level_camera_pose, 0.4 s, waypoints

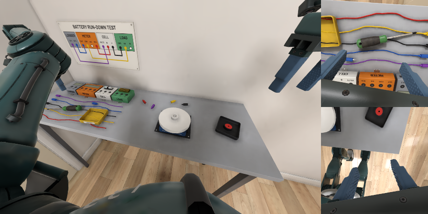R 290 117 211, 1 100 -1, 100 -1 10, 61. L -519 263 472, 0 100 -1, -91 0 41, 103. Base. Camera 1243, 0 65 76, 100 0 0
R573529303501600499600499510061 L370566368500600499409500541103 B500500500

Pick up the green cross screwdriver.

L370570368500600499441501581086
